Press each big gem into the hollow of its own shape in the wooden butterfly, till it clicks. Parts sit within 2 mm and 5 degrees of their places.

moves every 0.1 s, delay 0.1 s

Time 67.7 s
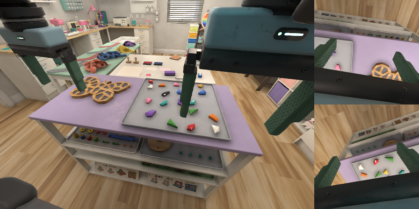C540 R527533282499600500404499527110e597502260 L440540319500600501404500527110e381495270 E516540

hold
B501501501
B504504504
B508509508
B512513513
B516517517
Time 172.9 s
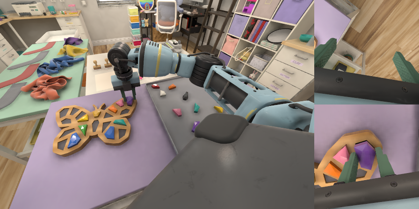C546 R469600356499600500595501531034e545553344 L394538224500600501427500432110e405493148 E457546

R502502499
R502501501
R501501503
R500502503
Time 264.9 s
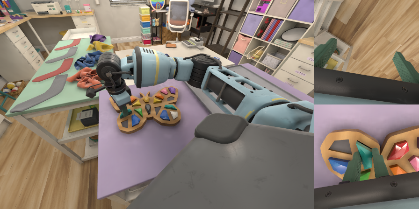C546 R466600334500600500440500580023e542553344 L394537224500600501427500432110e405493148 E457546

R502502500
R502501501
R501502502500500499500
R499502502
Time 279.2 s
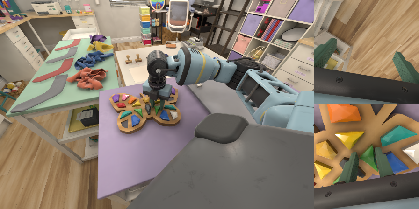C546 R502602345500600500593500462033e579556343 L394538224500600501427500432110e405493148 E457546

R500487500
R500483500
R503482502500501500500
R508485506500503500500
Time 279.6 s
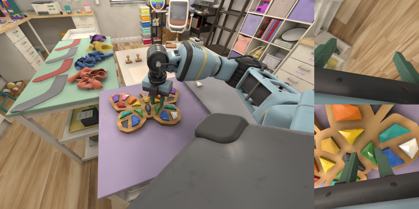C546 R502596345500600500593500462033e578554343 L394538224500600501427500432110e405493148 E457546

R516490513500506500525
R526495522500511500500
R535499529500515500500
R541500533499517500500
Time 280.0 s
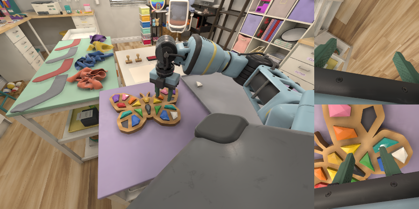C546 R511592353500600501587500451055e584551342 L394538224500600501427500432110e405493148 E457546

R544500536499518500500
R545500537500519500500
R545500537501519500500
R545500537500519500500
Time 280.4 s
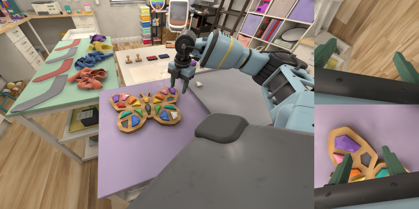C546 R530593368500600500570500428058e598548336 L394538224500600501427500432110e405493148 E457546

R545500537500519500500
R545501537500519500500
R543502535501518500500
R539504532501516500500
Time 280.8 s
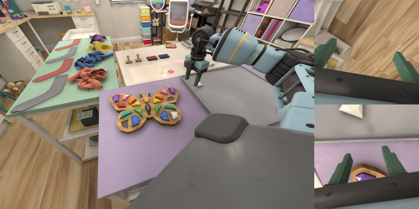C546 R550593385500600499546500411058e605546332 L394538224500600501427500432110e405493148 E457546

R532507527500513500500
R521508518500509500500
R511508510501505499500
R505506504501502499500
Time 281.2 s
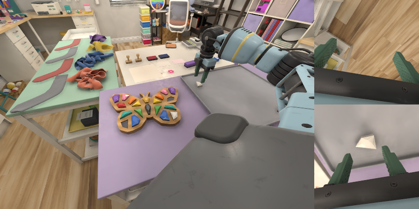C546 R562596395500600500530500405058e606546331 L394538224500600501427500432110e405493148 E457546

R501504501
hold
R500501500500500500500
R500500500
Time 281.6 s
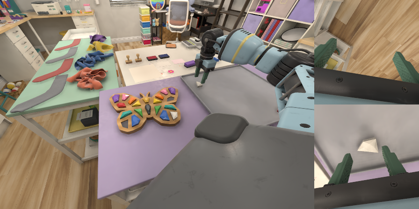C546 R563597395500600500529500404058e606546331 L394538224500600501427500432110e405493148 E457546

hold
R500501500
R500504500
R500509500
R500512500500499500500
R500513500
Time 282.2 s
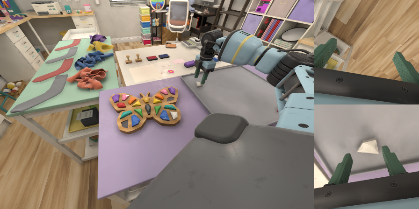C546 R563599395500600500529500404058e606546331 L394538224500600501427500432110e405493148 E457546

R500512499
R500508499
R500504500
R500502500500500500477
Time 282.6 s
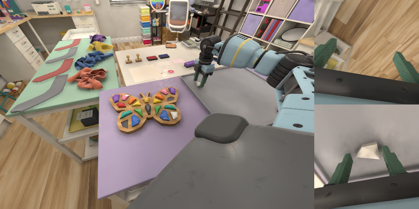C546 R563604395500600500530500405058e606547331 L394538224500600501427500432110e405493148 E457546

hold
hold
hold
R500497500
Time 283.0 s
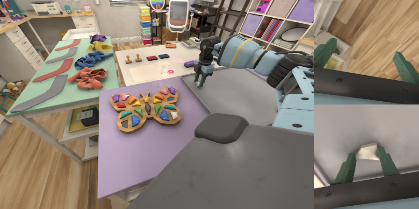C546 R563604395500600500530500405043e606547331 L394538224500600501427500432110e405493148 E457546

R500491500
R499483500
R498476499500498500500
R495474496500494500500
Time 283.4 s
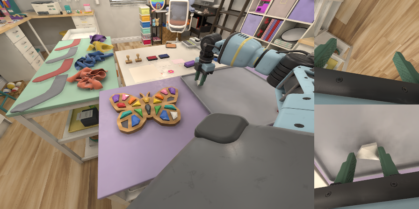C546 R563601395500600500530500405043e606546331 L394538224500600501427500432110e405493148 E457546

R490478491500488500500e501494500
R483485486500482500500e500494501
R476493481500476500500
R471498477500471499500
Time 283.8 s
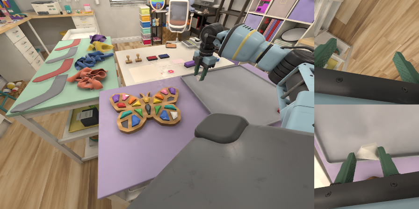C546 R559591392500600501546501411043e607544331 L394538224500600501427500432110e405493148 E457546

R469500476500468499500
R469501476499468500500
R469501475499468500500
R469500475500468500500
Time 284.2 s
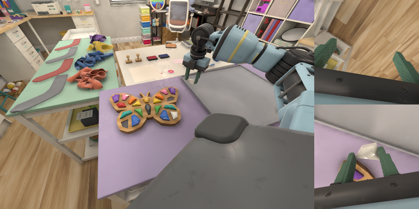C546 R546591381501600500581500442043e605545333 L394538224500600501427500432110e405493148 E457546

R469499476500468500500
R469500476499469500500
R469500476500469500500
R469500476500468500500
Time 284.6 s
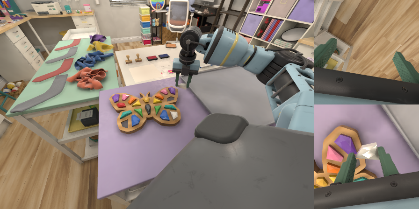C546 R532591370501600500599499487043e599547336 L394538224500600501427500432110e405493148 E457546

R469500476500468500500
R469500476500469500500e479503509
R469500476499469500500e478502509
R469500476499468500500
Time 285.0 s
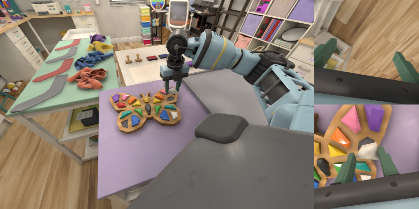C546 R518591360501600501594499535043e591549339 L394538224500600501427500432110e405493148 E457546

R469501476500468500500
R469500476500468500500
R469500476500468500500
R469500476500469501500
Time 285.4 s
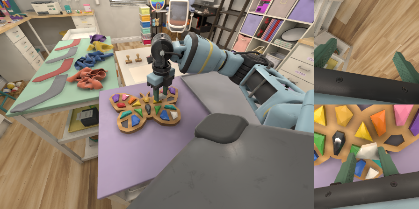C546 R504591349501600500566499575043e579551343 L394538224500600501427500432110e405493148 E457546

R469500476500469500500
R469500476500469500500e467497504
R468500476500468500500e469489504
R469500476500468500500
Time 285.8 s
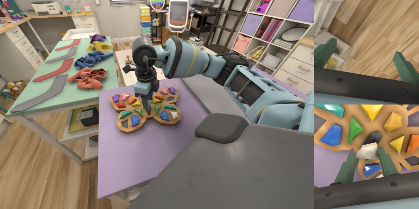C546 R490591338500600500524500597043e565552345 L394538224499600501427500432110e405493148 E457546

R469501475499469500500
R470503477499470500500
R473506479500472500500
R478508483500477500500
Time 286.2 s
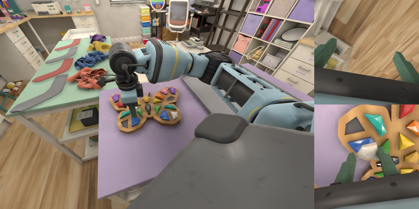C546 R477591327500600500476500597043e550551345 L394538224500600501427500432110e405493148 E457546

R485510489500485500500
R492510493500491501500
R497509497
R499505500
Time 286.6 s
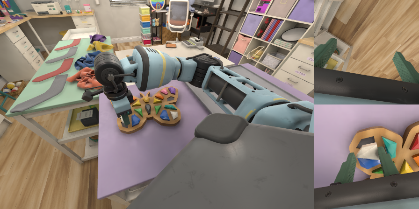C546 R470595322500600500452500588043e543553344 L394538224500600501427500432110e405493148 E457546

R500502500
hold
R500500500
hold
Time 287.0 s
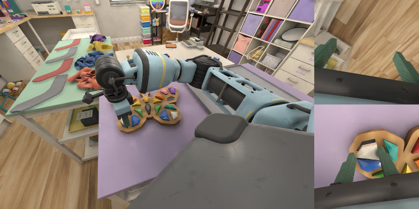C546 R470597322500600500452500588043e543554344 L394538224500600501427500432110e405493148 E457546

R500501500
R499505499499500501500
R499508499498499502500
R499508500
R499506500
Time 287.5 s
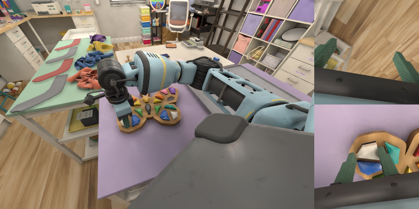C546 R469599321498600498451500587043e544555344 L394538224500600501427500432110e405493148 E457546

R499504498
R500502498
R502502499
R503502500
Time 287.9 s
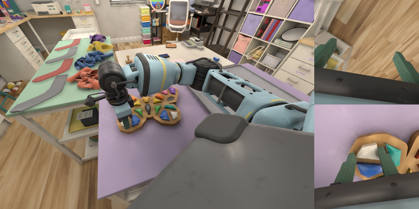C546 R469600321498600499451500587043e544556343 L394538224500600501427500432110e405493148 E457546

R502502501
R500502502
R498502502
R498502501
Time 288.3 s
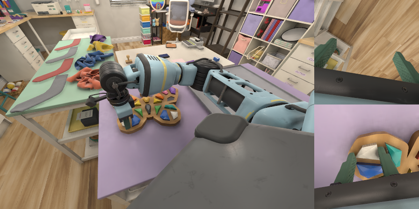C546 R470601321498600498451501587043e544556344 L394538224500600501427500432110e405493148 E457546

R499503500
R500505500
R500508500
R500510500
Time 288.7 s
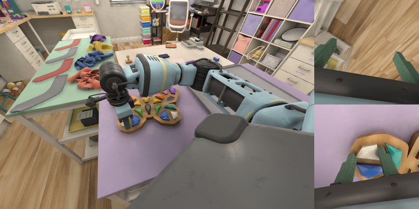C546 R469601321498600499451500587043e544556344 L394538224499600501427500432110e405493148 E457546

R500512500
R500512500
hold
R500511500
R500507500499500499490
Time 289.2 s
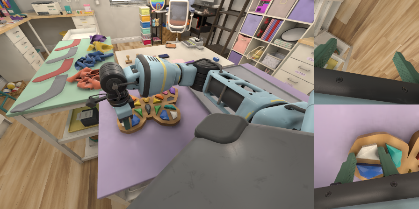C546 R469602322497600499451500587043e544557344 L394538224499600501427500432110e405493148 E457546

R500503500
R500500500
R500498500
hold
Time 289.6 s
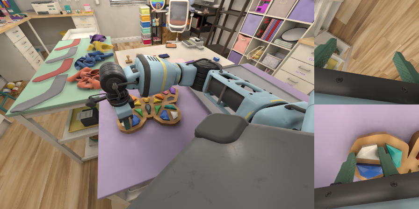C546 R470601321498600498451500587042e544557343 L394538224500600501427500432110e405493148 E457546

hold
R500500500500500500500
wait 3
R500500500500500500510
R500500500500500500506
hold
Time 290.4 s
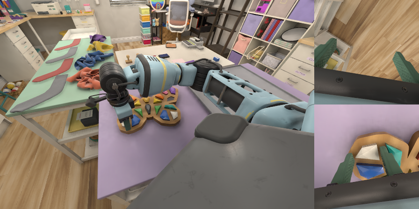C546 R469601321498600499451500587052e544557343 L394538224500600501427500432110e405493148 E457546

hold
R500499500
R500494500
R500489500
R500485500
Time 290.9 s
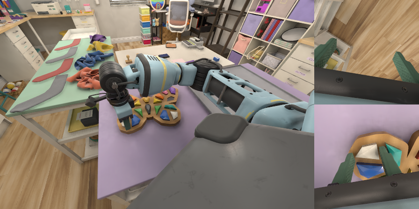C546 R469600321498600498451500587048e544556343 L394538224500600501427500432110e405493148 E457546

R502483501500501500500
R509486504499504500500
R518490509500508499495
R531495516500514499500
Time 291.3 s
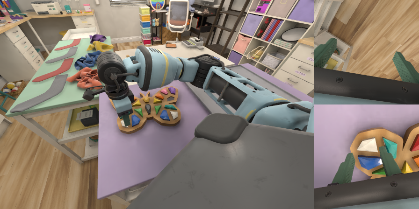C546 R471594322498600498453500588048e545553344 L394538224500600501427500432110e405493148 E457546

R543498521500519500500
R552500524499523500500
R557501524499524499500
R559500523499525499500
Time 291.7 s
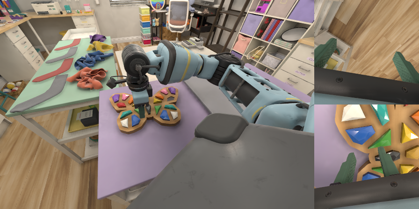C546 R488592331498600499479501598043e564552345 L394538224500600501427500432110e405493148 E457546

R560500522500526499500
R561500520500526499500
R561501518499525499500
R561500516499525499500
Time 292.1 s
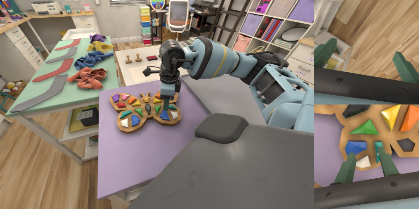C546 R515592341498600499518501598043e592549339 L394538224500600501427500432110e405493148 E457546

R562500514500525499500
R561500512500525499500
R562500511500525500500e544478457
R563500510500525500500e538481455
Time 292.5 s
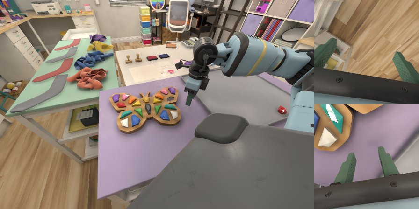C546 R542592347499600499553501585043e616540323 L394538224500600501427500432110e405493148 E457546

R563500507499526500500
R563501505499526499500
R563501503500525499500
R563500502500525499500e518489458
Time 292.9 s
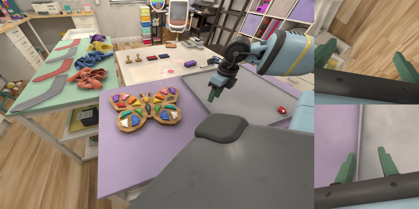C546 R570592351499600499582502558043e631531303 L394538224500600501427500432110e405493148 E457546

R564500500500525499500
R564500498500525500500
R564500496500525500500
R563500494500526499500e506495469
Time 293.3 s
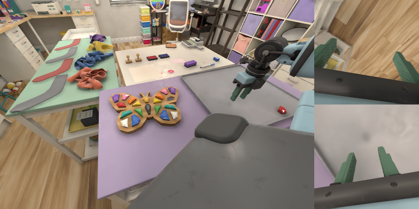C546 R598592351499600500597501523043e638526285 L394538224500600501427500432110e405493148 E457546

R562500493500526499500e505499472
R562501491500525499500e503497476
R561502489500524500500e502498479
R556504488500522500500e502501483
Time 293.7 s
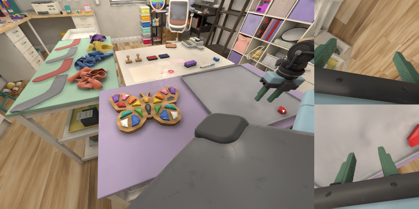C546 R626592348500600500599500484043e640524273 L394537224500600501427500432110e405493148 E457546

R546505489500519499500e501502488
R532506492500513499500
R519506495500508499500
R508506498500504500500
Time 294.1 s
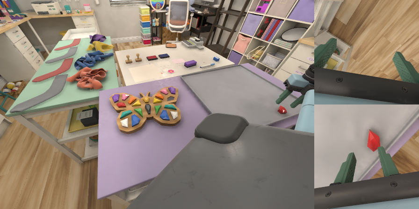C546 R647594343500600500590500457043e641525267 L394537224500600501427500432110e405493148 E457546

R502504500
hold
hold
R500500500
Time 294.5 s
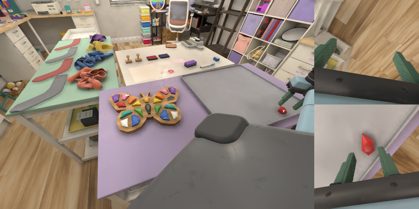C546 R649595342500600500589500454043e641525267 L394537224500600501427500432110e405492148 E457546

hold
R500501500
R500504500
R501508500500499500500
R501511500
R501512500500499499500
